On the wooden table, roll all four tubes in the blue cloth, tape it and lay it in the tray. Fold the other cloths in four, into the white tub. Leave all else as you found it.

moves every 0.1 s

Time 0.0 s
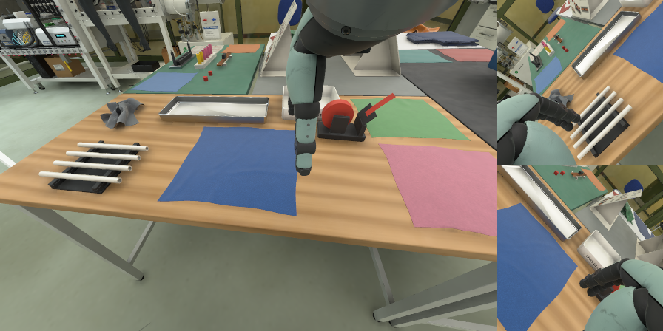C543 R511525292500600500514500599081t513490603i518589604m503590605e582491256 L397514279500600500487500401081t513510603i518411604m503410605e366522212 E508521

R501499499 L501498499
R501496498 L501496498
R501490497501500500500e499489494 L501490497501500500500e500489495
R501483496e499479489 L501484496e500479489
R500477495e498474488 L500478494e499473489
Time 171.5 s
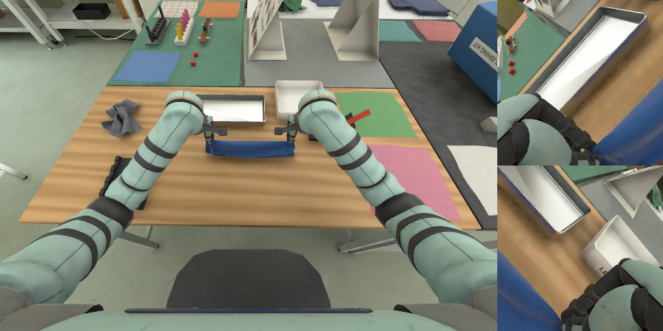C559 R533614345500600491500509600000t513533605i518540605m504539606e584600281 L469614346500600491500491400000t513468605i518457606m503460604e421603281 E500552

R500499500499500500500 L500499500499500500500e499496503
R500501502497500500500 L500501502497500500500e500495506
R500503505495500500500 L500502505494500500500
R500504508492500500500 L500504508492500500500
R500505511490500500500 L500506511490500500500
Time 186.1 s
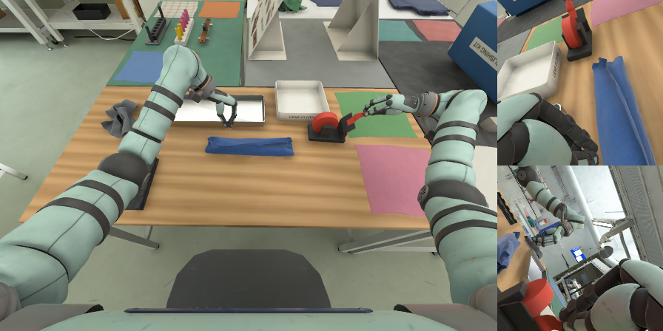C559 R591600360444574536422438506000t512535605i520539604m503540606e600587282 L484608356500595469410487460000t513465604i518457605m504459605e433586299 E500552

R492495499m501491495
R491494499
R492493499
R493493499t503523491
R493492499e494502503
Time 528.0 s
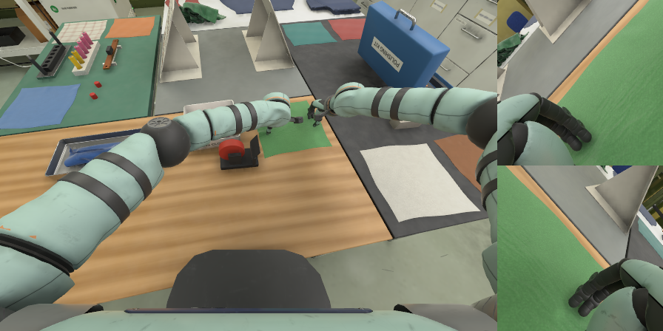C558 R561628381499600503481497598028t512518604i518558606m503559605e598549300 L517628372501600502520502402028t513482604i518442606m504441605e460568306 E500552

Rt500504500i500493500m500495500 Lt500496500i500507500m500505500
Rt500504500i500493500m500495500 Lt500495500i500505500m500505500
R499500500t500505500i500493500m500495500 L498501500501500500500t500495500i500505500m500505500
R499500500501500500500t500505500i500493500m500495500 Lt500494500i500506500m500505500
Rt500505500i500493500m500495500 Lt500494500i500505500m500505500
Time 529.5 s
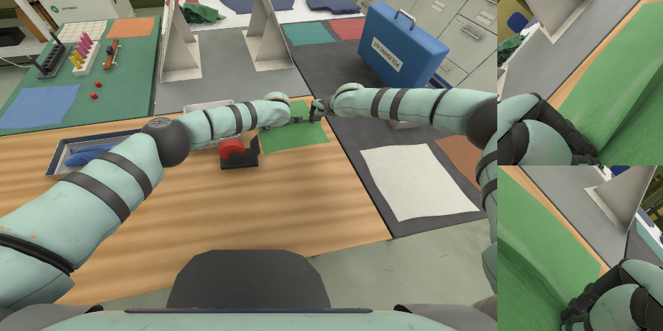C558 R561628381499600504481496598000t512533606i519540605m503538606e598550300 L517628372501600503519502402000t511471605i515460605m503460605e460568306 E500552

Rt502517493i498490495m501495496
Rt503526489i497485492m501492495
Rt503526489
R500498499e498497502 L499499499
R500495499i497486493 L499497499
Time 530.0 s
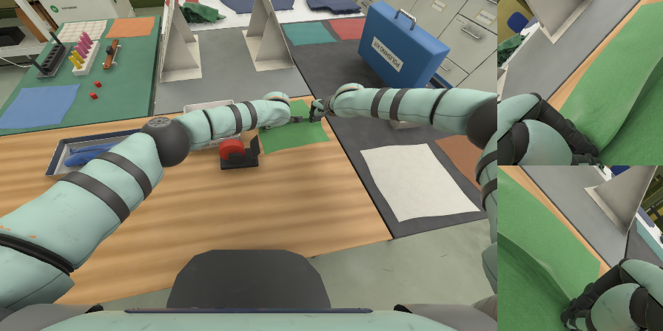C558 R561628381499600504481496598000t511539604i518539604m504538605e598549300 L516628372501600502519502402000t512471605i517461605m504461604e460567306 E500552

R500489499 L499491498
R499482497 L500484497501500501500
R499481496 L500482496
R500483497499500500500 L499484497500500501500e501490502
R499488498 L499488498500500501500
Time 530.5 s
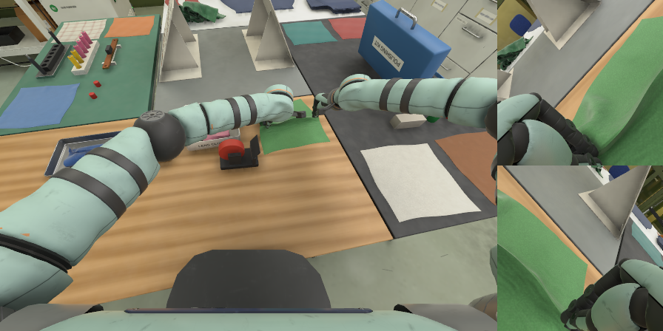C558 R562621380499600504481496598000t511539604i518539604m504538605e600544298 L517621371500600503519503402000t512471605i517460605m504461604e458564307 E500552

R499493498t501498500i500503501m499504500 L499492499
R499496498
Rt500497500i500503501m499504501 L499498498
Rt500499500
Rt500500499i500499499
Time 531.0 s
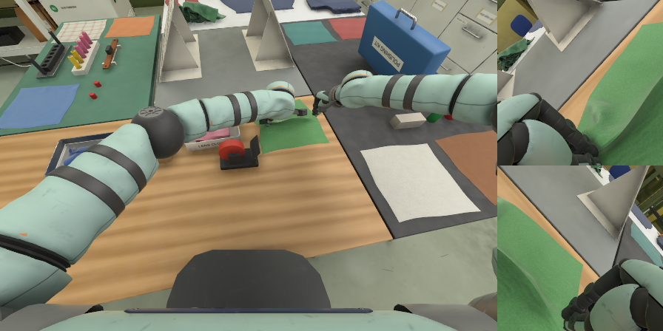C558 R562620380499600503481496598000t511537604i518543606m503541605e600543298 L517620371499600503519503402000t512471605i517460605m504461604e458563307 E500552

hold
Rt500501499m499500500
Rt500502499i500498500
R497499499
Lt503474489
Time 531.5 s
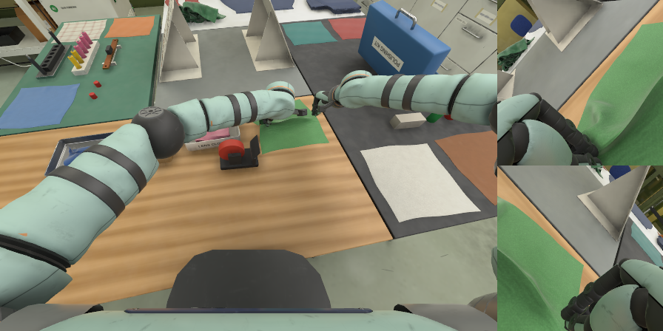C558 R561620380499600503481497598000t511538603i519542606m502541605e600543298 L517620371499600503519503402000t512471605i517460605m504461604e458563307 E500552

Rm501500500
Rt501500500i500499500
hold
hold
Rt500501499
hold
hold
Rt500502499
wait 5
Rm499500500
hold
hold
Rt500501499i501500500
hold
hold
hold
R498499499t500499500i500502500m500502500
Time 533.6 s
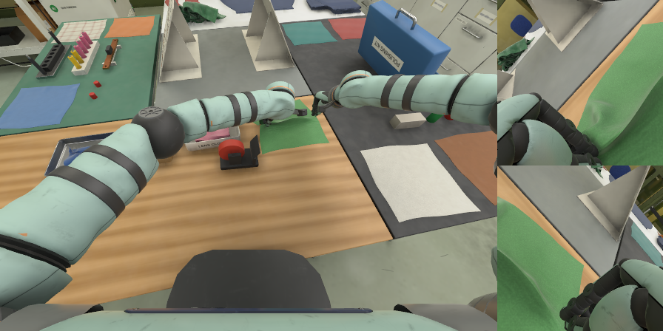C558 R561620380499600503481497598000t511537603i520541605m502541605e600543298 L517620371499600503519503402000t512471605i517460605m504461604e458563307 E500552

R498499500500499499500t500489501i501510502m500510501
R498501501t500479502i501521502m499520502
R497502502499499500500t500477501i501524502m500521501
R496503503t500484500i500518500m501515499
R497504504499499500500i499510499
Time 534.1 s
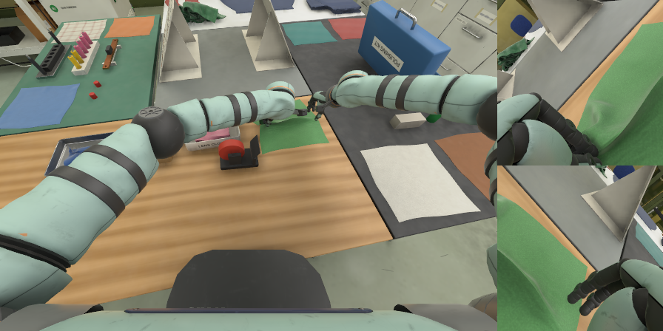C558 R560622382499600502479498598037t511514604i520564607m502563606e598545300 L517620371499600503519503402000t512471605i517460605m504461604e458563307 E500552

R497504504499499500500t501498500i498503498
R497503503499499499500m501501500
R497502502499499499500
R497501501499499500500
R498500500t501501501i499499500
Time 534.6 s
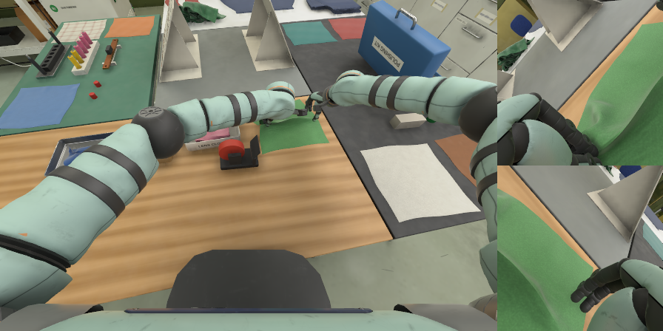C558 R559624384500600499477500597039t512513604i519565605m503565605e594547301 L517620371499600503519503402000t512471605i517460605m504461604e458563307 E500552

hold
R499499499t501501500
hold
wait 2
R499499498
R499501498
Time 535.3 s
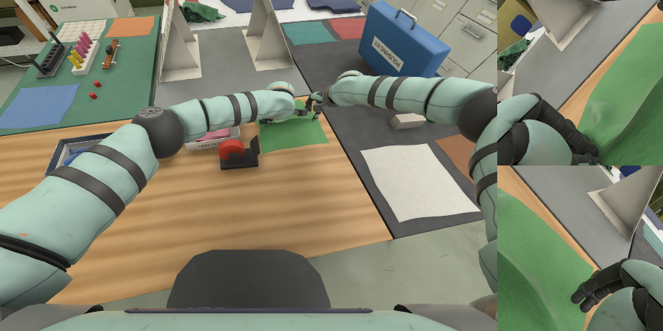C558 R559625384500600500477500597038t513514604i518564606m503565605e594548302 L517620371499600503519503402000t512471605i517460605m504461604e458563307 E500552

R499504498
R499505498
R499505498
R499504498
R499502499
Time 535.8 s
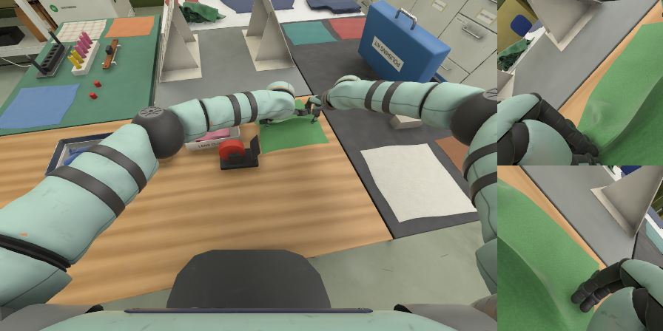C558 R559628384500600499477500597038t513514604i518564606m503565605e593550302 L517620371499600503519503402000t512471605i517460605m504461604e458563307 E500552

R499500499
R499500498
Ri500501500
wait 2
Rt500505500i500495500m500495500
R499500498501500500500
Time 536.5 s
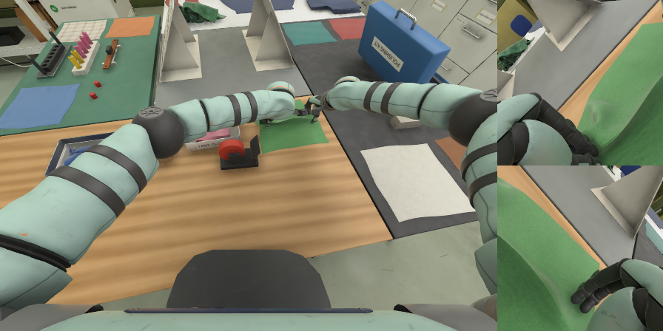C558 R559628385500600500477500597034t513516604i518562605m503562605e593551302 L517620371499600503519503402000t512471605i517460605m504461604e458563307 E500552

Ri500495500m500495500
Rt500504500i500494500m500495500
Ri500494500m500495500
Rt500504500i500494500m500495500
R499500498t500504500i500494500m500495500
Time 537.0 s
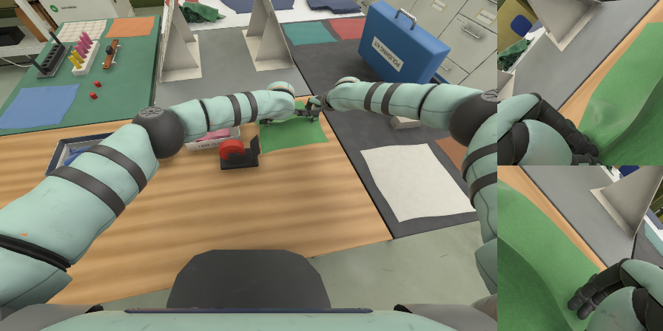C558 R559628385499600501477499597022t513520604i518554606m503555605e593551302 L517620371499600503519503402000t512471605i517460605m504461604e458563307 E500552

Rt500504500i500494500m500495500
Rt500505500i500494500m500495500
Rt500505500i500493500m500495500
Rt500505500i500493500m500495500
Rt500505500i500493499m500495500
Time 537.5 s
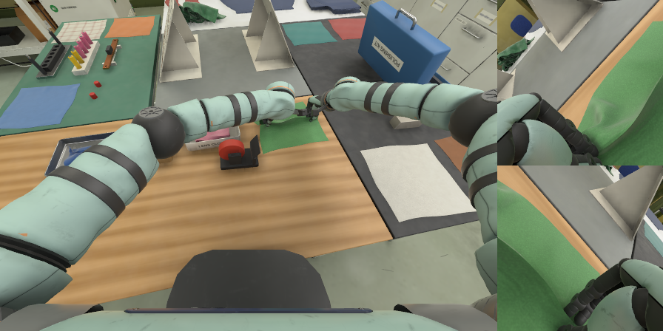C558 R559628385499600501477499597008t513526605i518546606m503548605e593551302 L517620371499600503519503402000t512471605i517460605m504461604e459563307 E500552

Rt500505500i500492498m500495500
Rt500505500i500493498m500495500
Rt500506500m500495500
Rt500506500m500494500
Rt500506498i499498499m500498499
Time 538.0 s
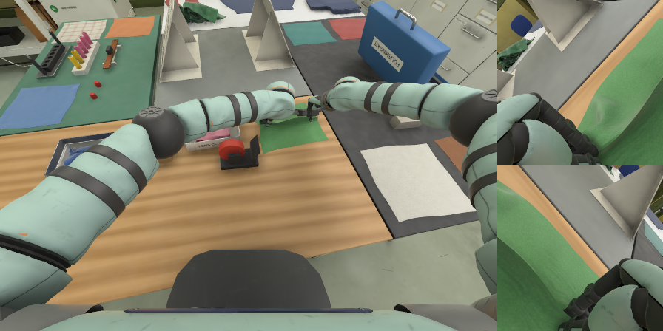C558 R559628385500600501477499597000t513530606i518541605m503541606e593551302 L517620371499600503519503402000t512471605i517460605m504461604e459563307 E500552

Rt501515495i498491496m500495497
Rt502523491i498485493m501493496
Rt503525489i498484492m501492496
hold
hold
R499498498
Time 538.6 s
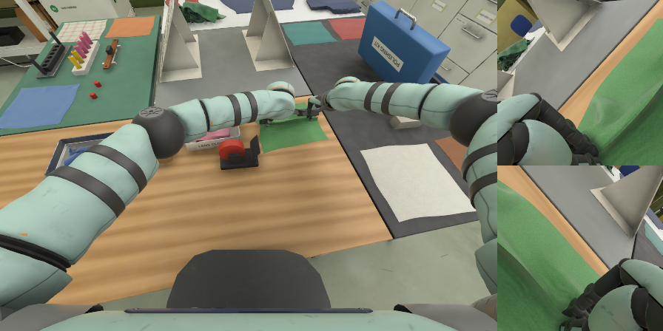C558 R559628384500600501477499597000t513531605i518540605m505540605e593551302 L517620371499600503519503402000t512471605i517460605m504461604e458563307 E500552

R499495497
R499489497
R499484496501501500500
R499484495
R500487495
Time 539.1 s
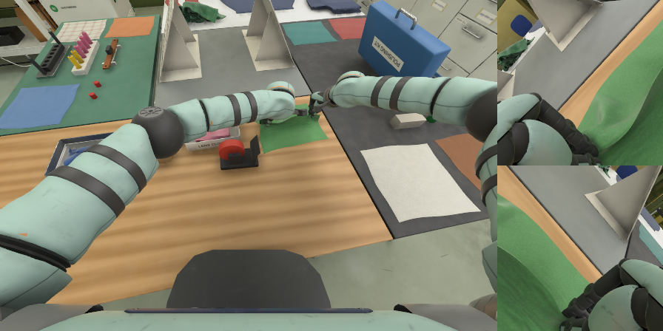C558 R560623383500600501478499598000t513531605i518540605m505540605e596547301 L517620371499600503519503402000t512471605i517460605m504461604e458563307 E500552

R499490497
R499494498500501500500
R499497498
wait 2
Lt503478491i499511495m500502499
L498497499t501493497i501496501m499489502
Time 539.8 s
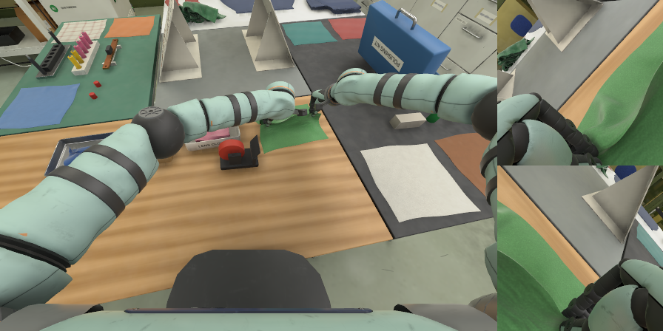C558 R560621383499600501479499598000t513531605i518540605m505540605e597545300 L517620371499600503519503402000t512471605i517460605m504461604e458563307 E500552

L498496499t500512499i501478502m499478502
L499496499500500499500t500520499i500474501m500476501
L499496499499500499500i500476500
L498495500t500513500m500488499
L498495500499500499500
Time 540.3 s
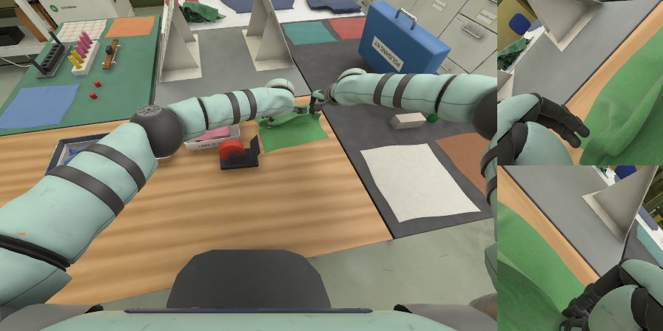C558 R560621383500600501479499598000t513531605i518540605m505540605e597545300 L517618371500600502519502402041t512488604i518433606m504435605e458562307 E500552

L498495500m500496500
L498495499
L498495499499499499500
hold
L499496499
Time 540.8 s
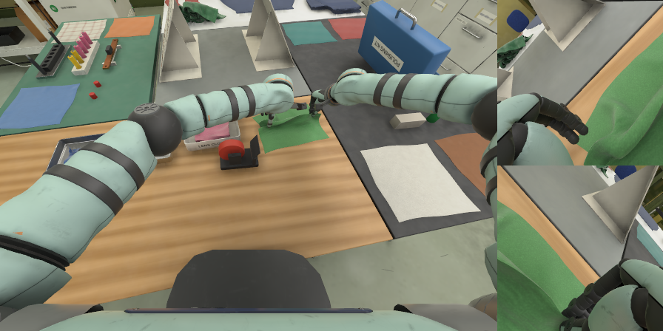C558 R560621383500600501479499598000t513531605i518540605m505540605e597545300 L516617372501600500520500402047t512490604i518432606m503431605e457562307 E500552

hold
hold
hold
L499498496t500493500i499505500m500506500
L500499493t500488500i499511500m500511500
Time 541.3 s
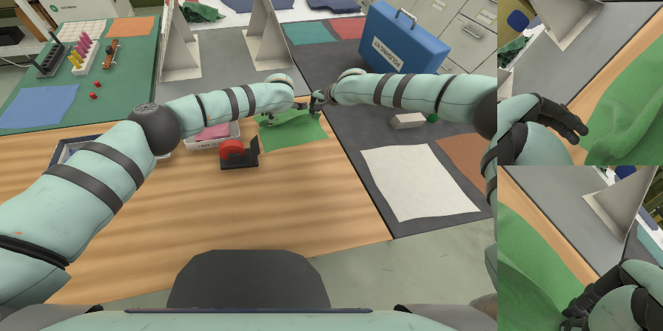C558 R560621383500600501479499598000t513531605i518540605m505540605e597545300 L517616371502600500520500402041t512488605i518434606m503434605e457562307 E500552

L502500488t500496500i500502500m500501500
L503500483500500501500t501489498i500507498m500503499
L504500479t500498500i500505500m500504500
L505502477t500497500i500505500m500505500
L506506478499500501500t500499501m500505500
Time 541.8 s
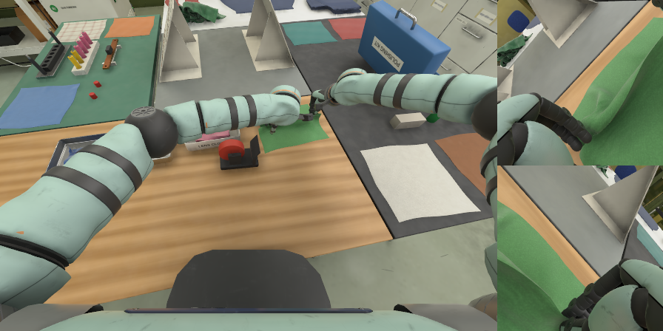C558 R560621383500600501479499598000t513531605i518540605m505540605e597545300 L519618361500600501520501402025t513480604i518443606m504441605e455564307 E500552

L505510481t500495499i500504499m500502499
L504514485t501486496i500510497m500504498
L502515490t500500501i500499500m500501500
L500513495t500503501i500497501
L499511497
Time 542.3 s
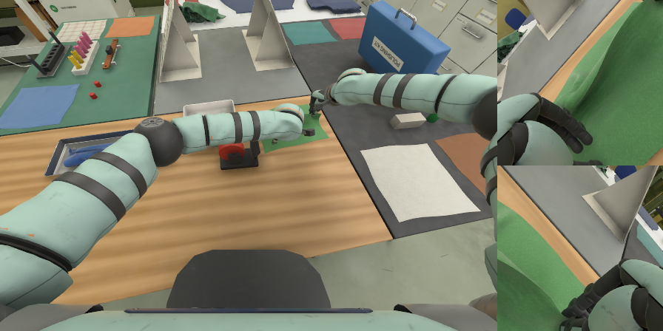C558 R560621383500600501479499598000t513531605i518540605m505540605e596545300 L521626356500600500520500402019t513476604i518445605m503444605e456568306 E500552

L499507499t500503500
L499503499e502499500
Re497498501 Lt500501500
L499500499
R498497499
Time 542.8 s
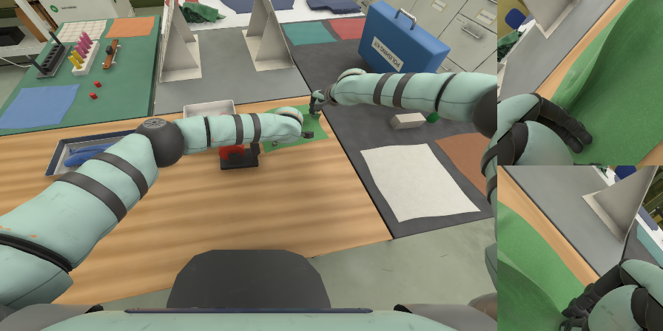C558 R560621383500600501479499598000t513531605i518540605m505540605e596544301 L521628356500600500520500402021t513478604i517444605m503444605e457569306 E500552

Li500499500
R499498499
L499500498
L500500497
L501500496500499500500
L503500493500498500500i501499500
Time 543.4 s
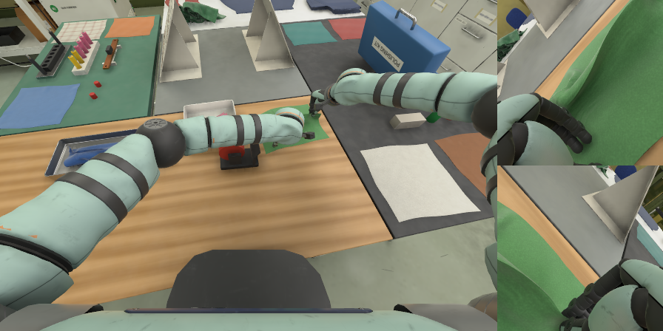C558 R560621383500600501479499598000t513531605i518540605m505540605e596544301 L522628355500600500521501402022t513477604i517443605m503444605e458569305 E500552

L505500491500497500500
L506500489499497500500
L508500487499496500500
L508500487500495500500
L508500488500495500500t500502501
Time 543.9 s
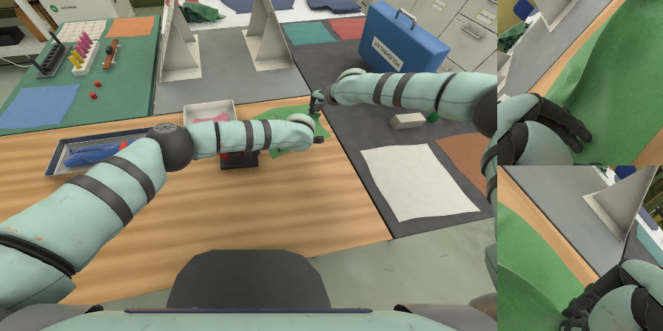C558 R560621383500600501479499598000t513531605i518540605m505540605e596544301 L526628350500600500529501404022t513477604i518443605m504444605e462570304 E500552

L509500489500496500500
L508500490500496500500i500501500
L506500491499497500500
L505500493499498500500i499501500
L503500495500498500500t501503500e507497499
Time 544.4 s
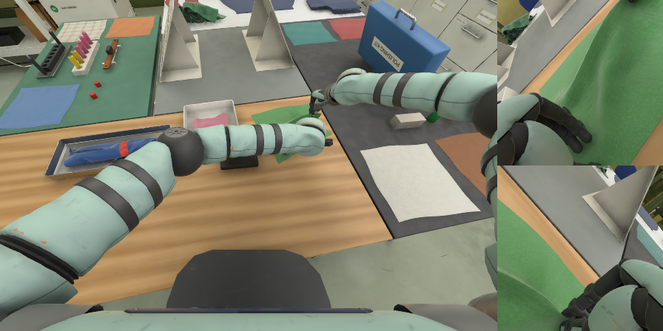C558 R559621383500600501479499598000t513531605i518540605m505540605e596544301 L530628346500600500534500406021t512477605i518443605m504444605e467570302 E500552

L502500496e505495500
hold
hold
Lt500502501
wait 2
L499497499t500506500i501497500m500497500
L498493499t500512500i501491501m500492500
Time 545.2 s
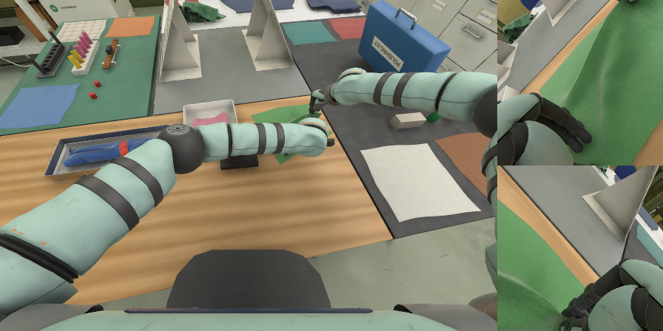C558 R559621383500600501479499598000t513531605i518540605m505540605e596544301 L530627345500600500535500406026t513481605i518442605m503442605e468569302 E500552

L497486501t500510499i500492500
L496481504t500504500
L492482511500498500500
L488485517500497500500t500498500
L487489519
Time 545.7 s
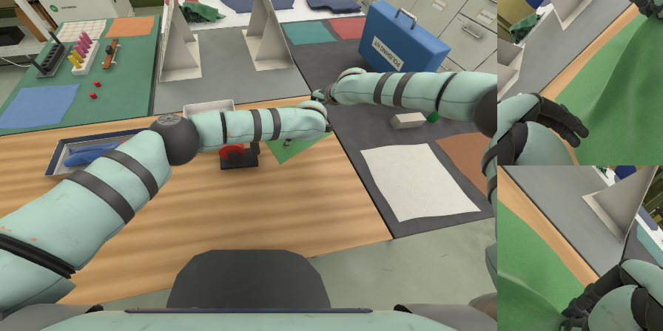C558 R559621383500600501479499598000t513531605i518540605m505540605e596544301 L527619352500600500537500407039t513487605i517435605m503436605e465565304 E500552

L487492518501498500500
L489493515501498500500
L491494511500498499500
L494495507
L496496504
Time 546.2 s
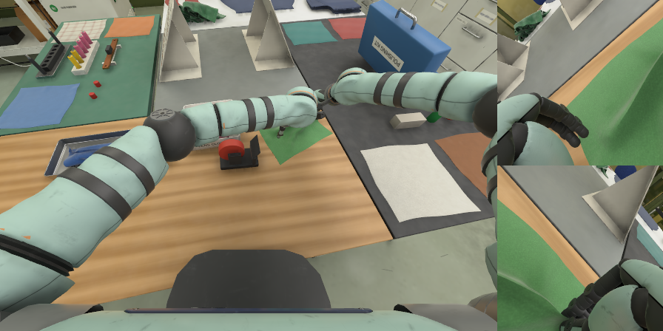C559 R559621383500600501479499598000t513531605i518540605m505540605e596544301 L522617359500600500540500408038t513486604i517435605m503436605e464563305 E500552

hold
hold
hold
L498500500
L498503502
L497507505
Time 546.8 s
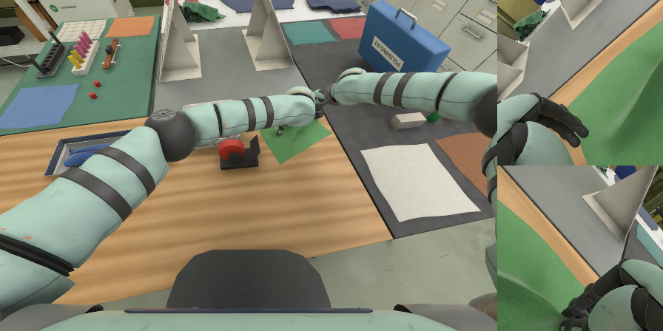C559 R559621383500600501479499598000t513531605i518540605m505540605e596544301 L522619360500600500540500408038t513486604i517435605m503436605e464563305 E500552

L496511507501501500500
L496513508
L497514507500501500500
L498513503
L498510500
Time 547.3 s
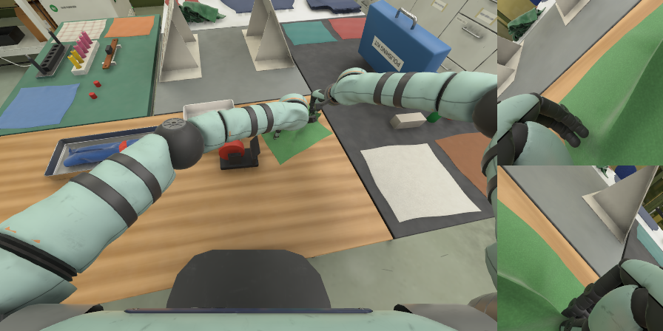C559 R559621383500600501479499598000t513531605i518540605m505540605e596544301 L521627364500600500538500408038t513486604i517435605m503436605e467566303 E500552

L498506499
L499503498
hold
L499500498
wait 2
L499500498500500500500t500495500i500505500m500504500
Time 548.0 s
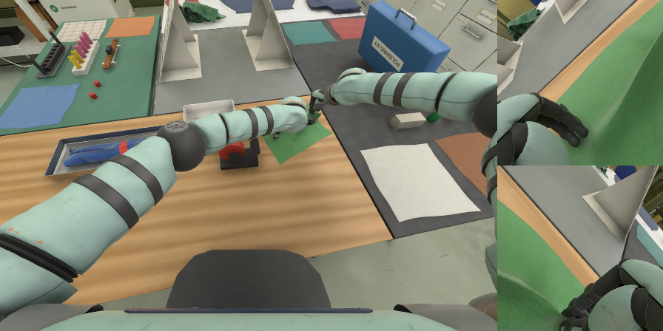C558 R559621383500600501479499598000t513531605i518540605m505540605e596544301 L521628365500600500538500408038t513486604i517435605m503436605e468567303 E500552

L499500498501500500500
Lm500504500
Lt500495500i500504500m500504500
Li500504500m500504500
Lt500495500i500504500m500504500
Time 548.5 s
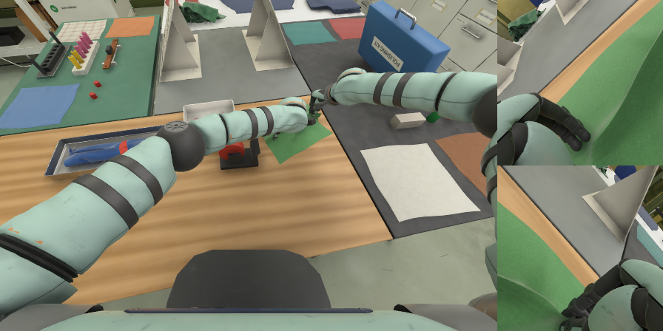C558 R559621383500600501479499598000t513531605i518540605m505540605e596544301 L521628365500600501538501408028t512482605i517441605m504442605e468567303 E500552

Lt501495500i500504500m500504500
Lt501495500i500504500m500504500
Lt501494500i500504500m500504500
Li500505500m500504500
Lt500494499i500505500m500504500
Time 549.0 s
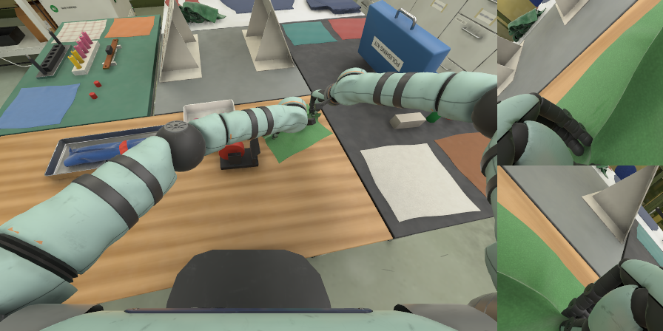C558 R559621383500600501479499598000t513531605i518540605m505540605e596544301 L521628365500600501538501408018t513478605i517447605m504447605e468567303 E500552

Lt500494499i500505500m500504500
Lt500494500i500505500m500504500
Li500505500m500504500
Lt500496500i500505500m500504500
Lt500494500i500506500m500505500
